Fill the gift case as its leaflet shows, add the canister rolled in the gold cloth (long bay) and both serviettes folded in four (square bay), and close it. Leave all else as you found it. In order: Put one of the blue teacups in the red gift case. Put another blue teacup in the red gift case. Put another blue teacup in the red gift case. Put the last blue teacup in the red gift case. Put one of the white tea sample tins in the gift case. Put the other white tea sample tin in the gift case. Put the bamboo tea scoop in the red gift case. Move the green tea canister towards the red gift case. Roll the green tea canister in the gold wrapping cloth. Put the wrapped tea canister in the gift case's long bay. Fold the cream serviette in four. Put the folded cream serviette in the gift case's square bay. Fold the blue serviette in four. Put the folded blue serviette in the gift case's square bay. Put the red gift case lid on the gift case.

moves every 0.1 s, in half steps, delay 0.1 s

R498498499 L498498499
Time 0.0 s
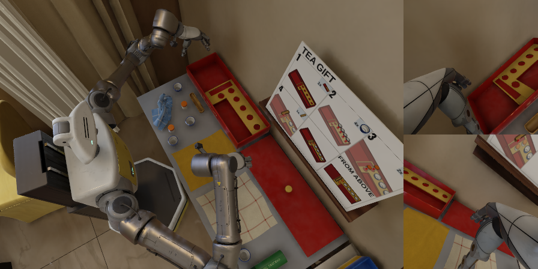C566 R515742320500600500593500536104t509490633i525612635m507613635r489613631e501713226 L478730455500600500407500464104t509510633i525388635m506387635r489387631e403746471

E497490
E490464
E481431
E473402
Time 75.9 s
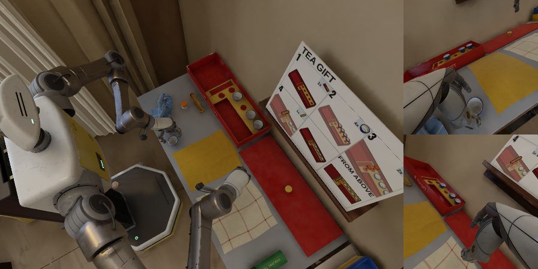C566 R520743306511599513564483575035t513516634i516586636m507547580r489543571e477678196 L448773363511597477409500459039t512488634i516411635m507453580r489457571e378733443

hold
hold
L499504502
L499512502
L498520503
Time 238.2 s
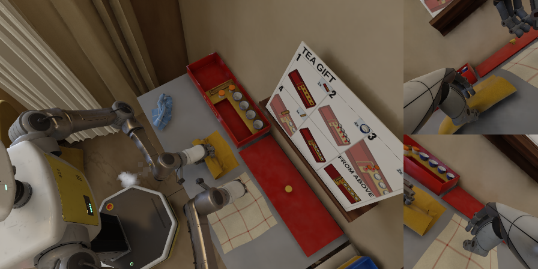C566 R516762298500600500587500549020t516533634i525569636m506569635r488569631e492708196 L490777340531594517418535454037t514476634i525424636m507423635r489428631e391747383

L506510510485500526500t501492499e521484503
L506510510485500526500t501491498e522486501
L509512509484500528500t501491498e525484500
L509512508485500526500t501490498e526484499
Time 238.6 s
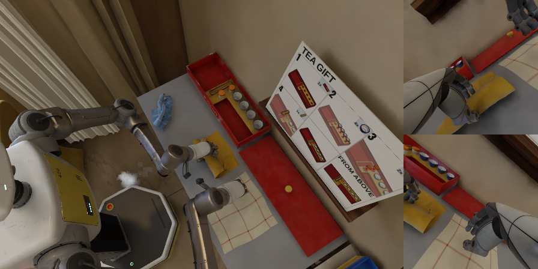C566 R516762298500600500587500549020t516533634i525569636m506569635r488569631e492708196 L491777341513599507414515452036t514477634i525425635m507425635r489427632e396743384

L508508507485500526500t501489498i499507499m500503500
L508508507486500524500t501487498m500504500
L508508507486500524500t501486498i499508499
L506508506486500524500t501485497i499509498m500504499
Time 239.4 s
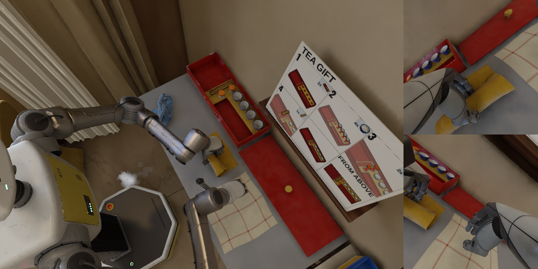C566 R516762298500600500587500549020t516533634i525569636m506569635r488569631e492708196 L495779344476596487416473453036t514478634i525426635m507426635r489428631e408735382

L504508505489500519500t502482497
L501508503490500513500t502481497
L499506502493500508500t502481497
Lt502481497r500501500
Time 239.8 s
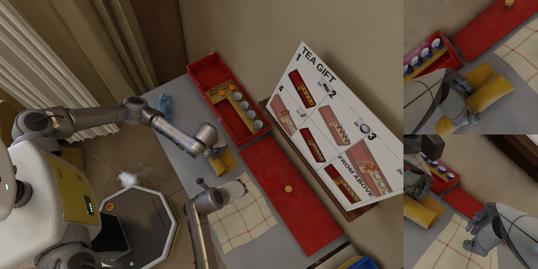C566 R516762298500600500587500549020t516533634i525569636m506569635r488569631e492708196 L496779344463590479421457456037t514479634i525426635m507426635r489428631e413732380

Lt502481496
Lt502481496
Lt502481496
L497498501t502481496
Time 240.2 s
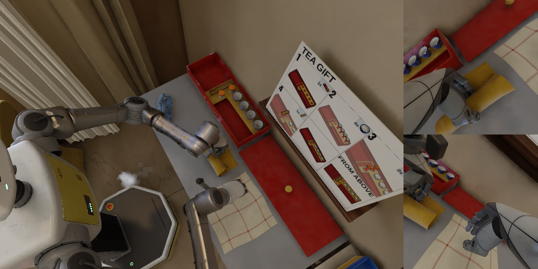C566 R516762298500600500587500549020t516533634i525569636m506569635r488569631e492708196 L496779344462590478422456457037t514479634i525426635m507426635r489428631e413731379

Lt502481496
Lt502482496
Lt502482496
Lt502482496
Lt501485498i499507499m500503499r499500500
Lt500495499i500498500m500495499r500492500
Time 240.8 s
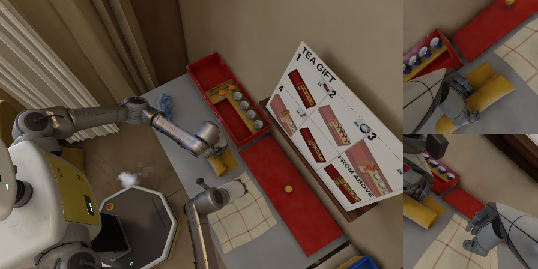C566 R516762298500600500587500549020t516533634i525569636m506569635r488569631e492708196 L496779344462590478422456457036t514478634i525426635m507425636r489428631e413731380

Lt499507500i500488500m500487500r500484500
Lt498512500i500485500m500485500r500484500
Lt498513500i500487500r500489500
Lt499506500i500494500
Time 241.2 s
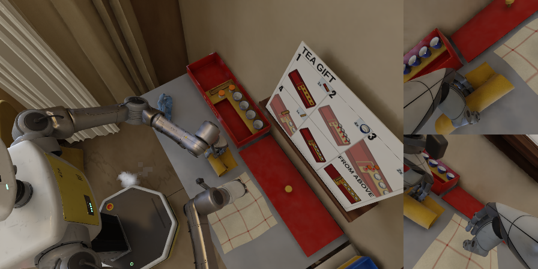C566 R516762298500600500587500549020t516533634i525569636m506569635r488569631e492708196 L496779344462590478422456457052t513483634i525415636m507414635r489413631e413731380

hold
hold
hold
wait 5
L494502499504500493500
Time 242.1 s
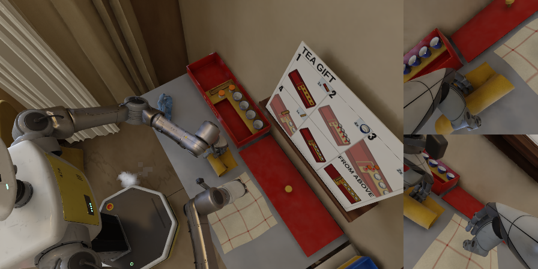C566 R516762298500600500587500549020t516533634i525569636m506569635r488569631e492708196 L496779344462590478422456457063t512489634i525409636m507410635r489409631e413731380

L491504495510500487500
L490502494513498480500
L490498494515498474500
L490498494517500470500
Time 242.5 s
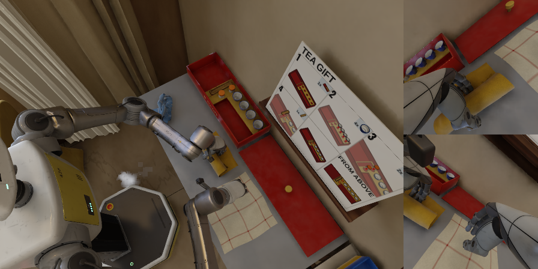C566 R516762298500600500587500549020t516533634i525569636m506569635r488569631e492708196 L496780344472595485418468453063t512489634i525409636m507410635r489409631e410734380

L490498494517502470500
L489500496517500470500
L489502496517500470500
L491502495517500470500
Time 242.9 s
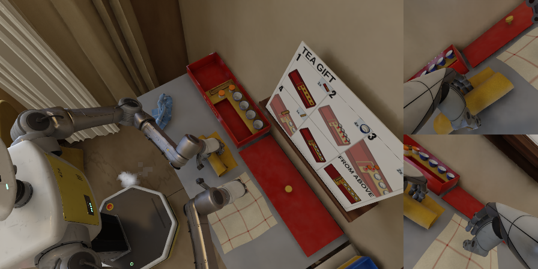C566 R516762298500600500587500549020t516533634i525569636m506569635r488569631e492708196 L495780343494600497413493451063t512489634i525409636m507410635r489409631e403739382

L490502497517500470500e475516504
L490502497517500470500e475514504
L490504497517500470500e475516500
L490502497517500470500
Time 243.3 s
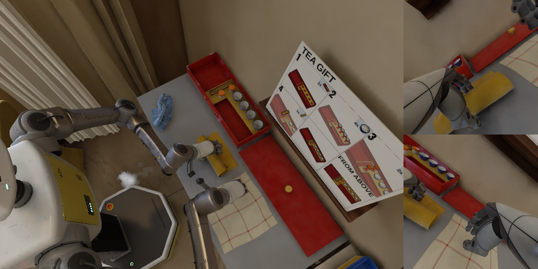C566 R516762298500600500587500549020t516533634i525569636m506569635r488569631e492708196 L494780343516598509415519451063t512489634i525409636m507410635r489409631e397743383

L493504496517500470500
L495504497514500476500
L494504499510500483500
L496500500506500490500
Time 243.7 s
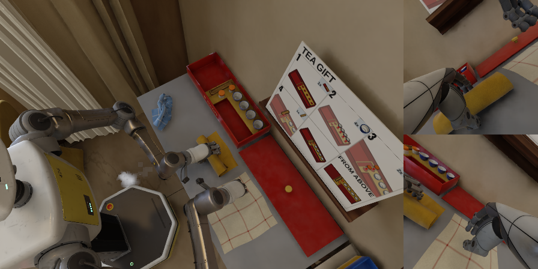C566 R516762298500600500587500549020t516533634i525569636m506569635r488569631e492708196 L494781343534592520420540455063t512489634i525409636m507410635r489409631e392747382

hold
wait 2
Lt501496500i500502500m500503500r500503500
Lt501493500i500506500m500506500r500506500
Lt502490500i500509500m500509500r500509500
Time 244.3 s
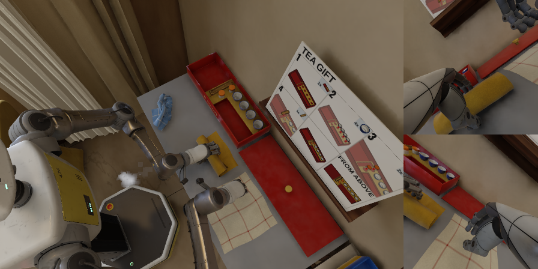C566 R516762298500600500587500549020t516533634i525569636m506569635r488569631e492708196 L494780342537591521421542455062t512488634i525409636m507410635r489409631e391747382

Lt502489500i500510500m500511500r500510500
Lt502490500i500510500m500511500r500511500
Lt500497500i500511500m500512500r500511500
Lt500495499i500503499m499502499r500506500
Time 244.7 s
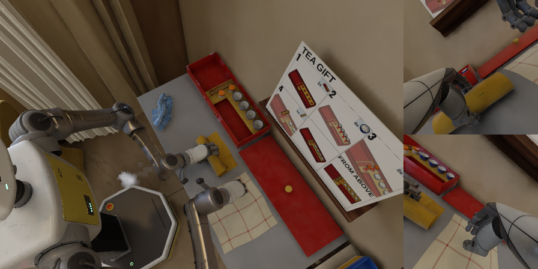C566 R516762298500600500587500549020t516533634i525569636m506569635r488569631e492708196 L494781343537590521421543455046t513482635i525419636m507419636r489420632e391747382

Lt501486498i499506498m499504498r500503499
Lt502478497i499508498m500504498r500504499
Lt502479496r500504499
Lt502479497r500503499
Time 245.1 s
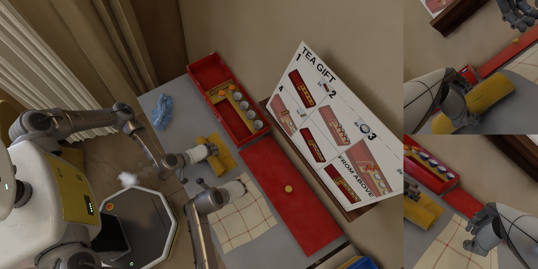C566 R516762298500600500587500549020t516533634i525569636m506569635r488569631e492708196 L494781343537590521421543455045t513483635i525423635m506422635r489423632e391747382

Lt502480496
Lt502480496
Lt502480496r500502499
Lt502480497
Lt502480497
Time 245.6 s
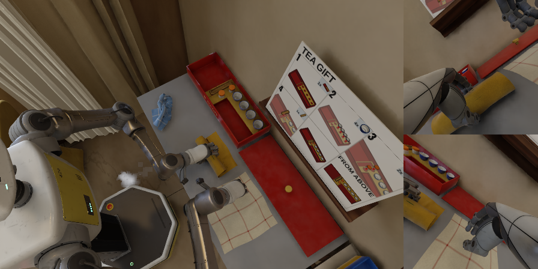C566 R516762298500600500587500549020t516533634i525569636m506569635r488569631e492708196 L494781343537590521421543455044t513483634i525423636m507422636r489422631e391747382

L497498501t502480497r500502500
Lt502481497
Lt502481496
Lt502481496
Lt502481496
Lt502481497
Lt502481497
L497498501499500502500t502481497
L499496502496500507500t502481497
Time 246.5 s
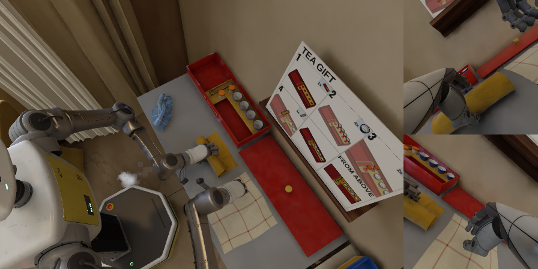C566 R516762298500600500587500549020t516533634i525569636m506569635r488569631e492708196 L494781343537590521421543455044t513482634i525422636m507422636r489422631e391747382

L501492503492502514500t502481497
L503488504487502520500t502481497e522482510
L504486505485500523500t502481497e526478510
L503490504485500526500t502481497
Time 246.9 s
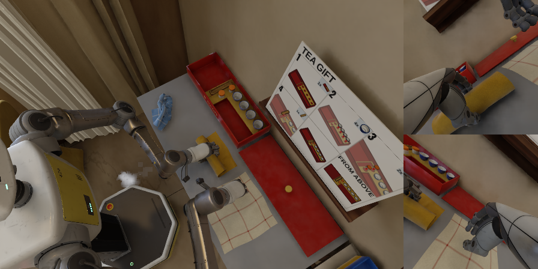C566 R516762298500600500587500549020t516533634i525569636m506569635r488569631e492708196 L494780343528595516417532454043t513482634i525423636m507422636r489422631e393745383

L503492504485500526500t502481497
L503492504484500528500t502481497
L503492502484500528500t502481497
L503494502485500526500t502482497
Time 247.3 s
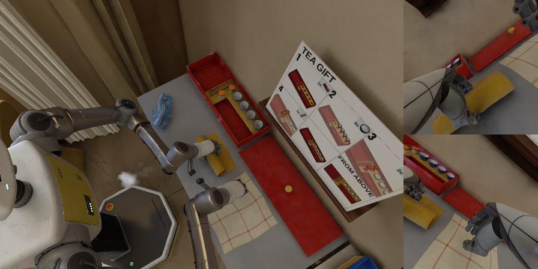C566 R516762298500600500587500549020t516533634i525569636m506569635r488569631e492708196 L494779343508600504413509451043t513481634i525423636m507422636r489422631e398742383

L503496504485500526500t502482497m499506499
L504496505485500526500t502482497e531476499
L504498505485500526500t502482497
L504498505485500526500t502482497i499509498m500506498
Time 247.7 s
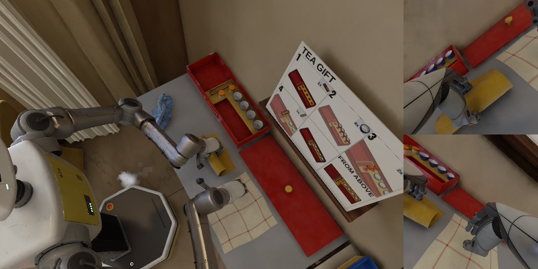C566 R516762298500600500587500549020t516533634i525569636m506569635r488569631e492708196 L495779343488599493414486452041t514480634i525423636m506422636r489422631e404738382

L503500504485500526500t502482497
L503500504485500526500t502482497
L503502504486500524500t502482497
L501502503489500519500t502482497
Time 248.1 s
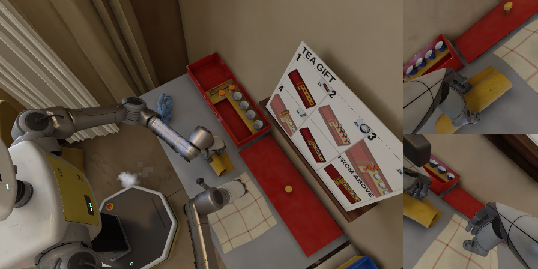C566 R516762298500600500587500549020t516533634i525569636m506569635r488569631e492708196 L495780343468593482419464455041t514480634i525423635m507422635r489422631e410734380

L501500503493500512500t502482497
Lt502482497
Lt502482497
Lt502482497
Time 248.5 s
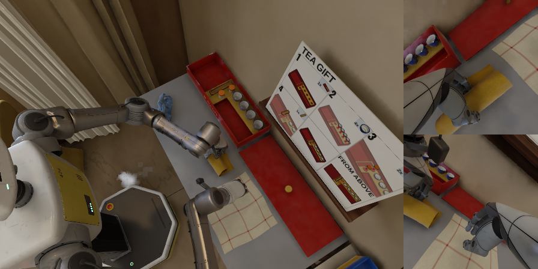C566 R516762298500600500587500549020t516533634i525569636m506569635r488569631e492708196 L496780344459588477423453457041t514480634i525423635m507422635r489422631e414731379

Lt502482497
L497498501t502482496
Lt502482496
Lt502482497
Lt502482497
Lt502482497
Lt502482497
